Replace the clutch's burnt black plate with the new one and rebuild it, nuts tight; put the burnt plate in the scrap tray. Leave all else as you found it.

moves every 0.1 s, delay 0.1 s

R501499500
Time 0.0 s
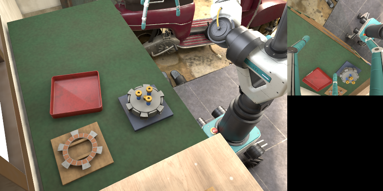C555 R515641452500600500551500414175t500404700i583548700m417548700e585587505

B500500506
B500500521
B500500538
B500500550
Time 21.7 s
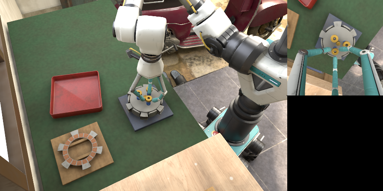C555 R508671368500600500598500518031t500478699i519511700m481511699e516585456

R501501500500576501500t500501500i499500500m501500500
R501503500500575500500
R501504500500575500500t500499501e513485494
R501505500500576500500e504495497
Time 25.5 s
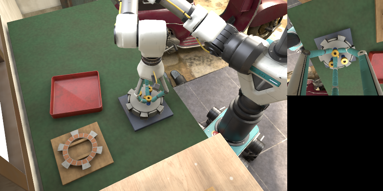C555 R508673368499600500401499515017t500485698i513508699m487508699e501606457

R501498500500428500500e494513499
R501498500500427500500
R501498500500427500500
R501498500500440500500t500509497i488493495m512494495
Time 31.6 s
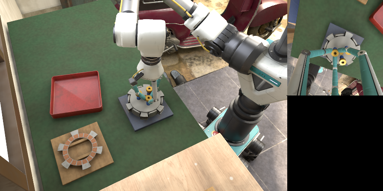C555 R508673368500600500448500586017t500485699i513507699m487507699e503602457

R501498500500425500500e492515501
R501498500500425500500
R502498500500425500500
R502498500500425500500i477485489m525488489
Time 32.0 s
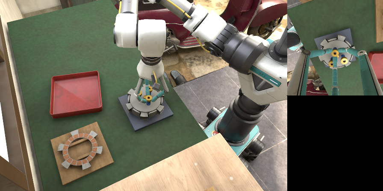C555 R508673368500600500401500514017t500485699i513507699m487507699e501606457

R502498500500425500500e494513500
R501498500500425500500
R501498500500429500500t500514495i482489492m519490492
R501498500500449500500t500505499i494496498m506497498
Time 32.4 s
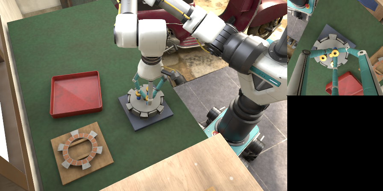C555 R508673368500600500426500432017t500485699i513507699m487508699e500609457

R501497500500476500500t500499500i500501500m499500500
R502495500500514500500t500499500i501501500m499501500e499503500
R502493500500544500500i499500500m501500500
R502491500500564500500i499500500m500500499
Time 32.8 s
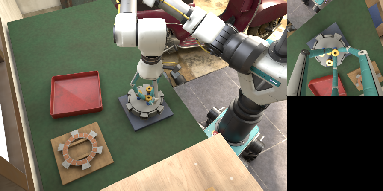C555 R508672369500600500427500432022t500483699i515509700m485509699e499609457

R501491500500572500500t500497500i502501500m497501500
R501493500500574500500t500494500i505503499m495502500
R501496500500574500500e505492502
R502498500500574500500t500498500i503501500e504494502
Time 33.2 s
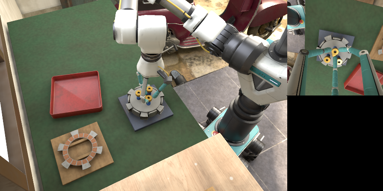C555 R508670369500600500401500511031t500478699i519511699m481511699e502605457

R502499500500574500500
R502499499500575500500
R501499500500575500500
R501498500500574500500e507491503
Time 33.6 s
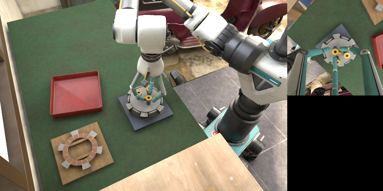C555 R508670368500600500446500584032t500478699i520511700m481511699e504601457

R501498500500574501500
R502499500500574501500e507491501
R502499500500574500500
R502499500500574500500
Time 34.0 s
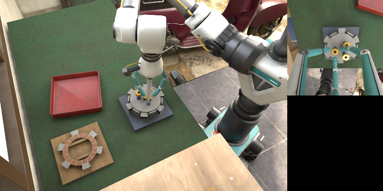C555 R508670368500600500530500595032t500478699i520511700m481511699e507597458

R501499500500574500500
R502498500500575500500e511484500
R502498500500575500500
R501499500500574500500
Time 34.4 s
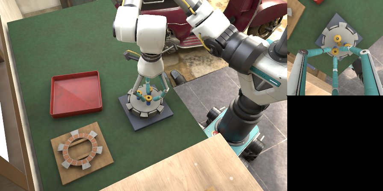C555 R508670369500600500593500537032t500478699i520511700m481511699e511590458

R501499500500574500500t500501500i498499500m501499500e515481497
R501500499500574500500t500504499i493497498m506496498
R502501500500574500500t500501500i499500500m501499500
R502503500500574500500t500505499i493496498m507496498e520477493
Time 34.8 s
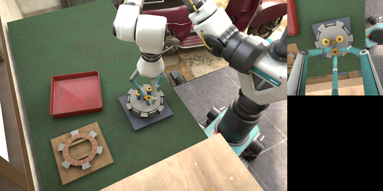C555 R508670368500600500588500452024t500480699i516509699m484509698e518582456

R501504500500574500500t500499501i503501501m498502501
R501505500500575500500e522476488
R501504500500571500500t500497501i504503501m496502501e523476487
R501502500500550500500e514486491
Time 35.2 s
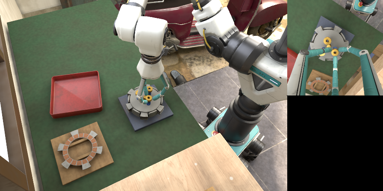C555 R508672368500600500519500402028t500480700i518510699m483511699e526573452

R501500500500527500500t500503500i498499500m502499500e503497497
R501500500500510500500t500505500i496498500m504498500
R501499500500504500500t500505500
Rt500501500i496498500m503498500
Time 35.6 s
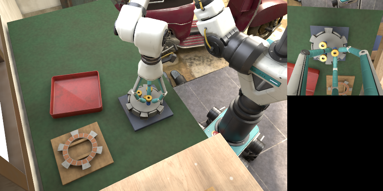C555 R508673368500600500495500400023t500482700i516509699m485509699e528572451

Ri496497500m504497500
Ri496497500m499500500
Rt500508497i492495497m508495497
Rt500516495i484491493m517491493
Ri484491493m517490493
R501499500500499501500
R501499500500498501500i484490493
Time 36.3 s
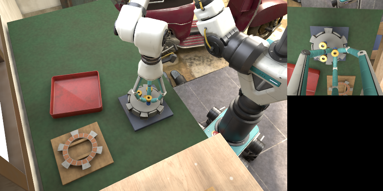C555 R508673369500600500495500400018t500485699i513508699m486508699e528572451

R501498500500485500500m517490493
R501498500500462500500t500514495i483489492m518490493
R501499500500441500500e471529512
R501498500500430500500t500515495i482488492m519490492
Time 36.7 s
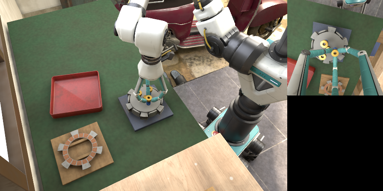C555 R508673369500600500530500405018t500485699i513508699m486508699e524576454

R501498500500427500500m519489492
R501498499500426500500m520489492
R502498499500426500500t500515495i481487491
R502498499500426500500t500516495e478528505
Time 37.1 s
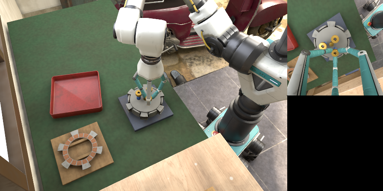C555 R508673369500600500593500462018t500485699i513508699m487508699e515585456

R502498500500426500500t500517494i479487490m522488491
R501498500500426500500t500518493i477486489m523487490
R502498500500426500500
R502498500500426501500
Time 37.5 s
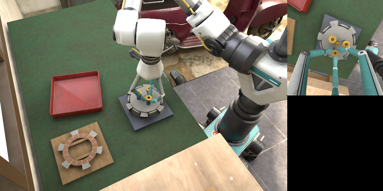C555 R508673369500600500588500547017t500485698i513508699m487508699e509593457

R502498500500425500500t500518494e486521502
R502498500500425500500
R502498500500426500500
R502498500500426500500
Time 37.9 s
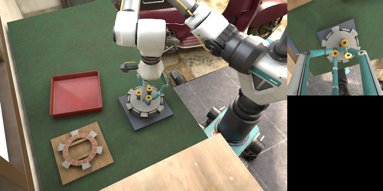C555 R508673368500600500519500598017t500485699i513508699m487508699e506599457

R502498500500426500500e490518501
R502498500500425500500
R502498500500426500500
R502498500500426500500
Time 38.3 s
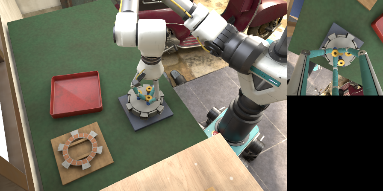C555 R508673368500600500437500577017t500485699i513508699m487508699e503603457

R502498500500426500500
R501498500500425500500e493514499
R501498500500425500500
R501498500500426500500
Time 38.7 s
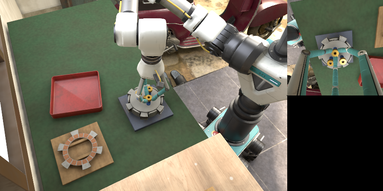C555 R508672368500600500400500500017t500485699i513507699m487509699e501607457

R501497500500426500500e494513500
R502496500500426500500
R501497500500439500500
R501498500500462500500i476486489m523485489
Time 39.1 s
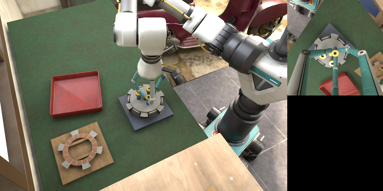C555 R508672368500600500434500425017t500485699i513507699m487509699e499610456

hold
R502498500
hold
hold
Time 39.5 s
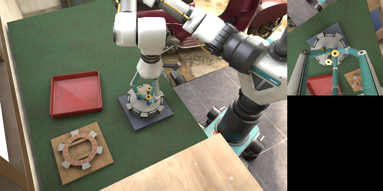C555 R508672368500600500445500416017t500485699i513508699m487508699e499610457

hold
R501490500500508500500
R499482503500519500500
R492480513500535500500e505503512
R483485526500549500500e507513523
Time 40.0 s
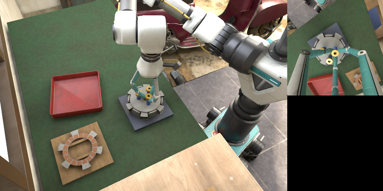C555 R507668369500600500435500424017t500485699i513508699m487508699e500609458

R474491539500560500500e508526534
R468495547500567500500
R465498551501570500500
R465499552501572500500
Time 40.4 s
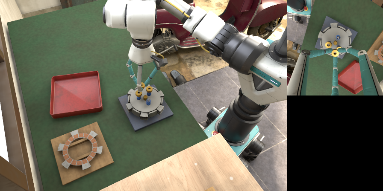C555 R498666382500600499401500485017t500485699i513508699m487508699e504618470

R465499551501572501500
R467499549501569501500
R473499540501556501500
R481499529501541500500
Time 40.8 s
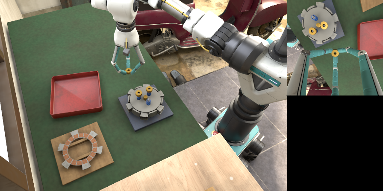C555 R486666400500600499423501563017t500485699i513508699m487508699e508630480

R487499521501531501500
R489498518501526501500e507508508
R489498518501525501500t500517495i476487489e508505509
R488499518500525501500e511499510
